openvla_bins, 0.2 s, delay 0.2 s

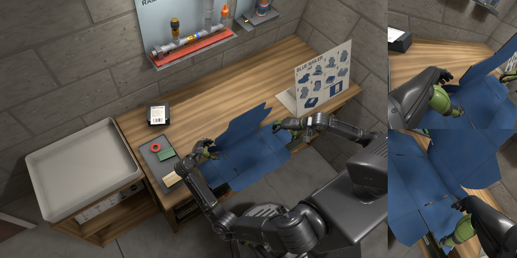R 463 30 1323, 1 51 86, -87 -43 26, 86, tips 15 -4 124, 21 95 127, 4 99 126, -12 99 122, -27 96 106. L 96 101 1234, 81 15 57, 27 76 -59, 80, tips 15 0 124, 21 -94 125, 4 -95 125, -12 -94 122, -27 -95 107. Base. Camera 1990, 0 -51 -86

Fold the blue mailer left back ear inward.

114 133 121 126 113 103 207 128 134 129 128 128 129 128 128 128 128 126 128 128 127 128 125 129 129 126 113 118 171 128 126 128 128 130 128 128 130 128 128 131 128 128 132 129 128 128 128
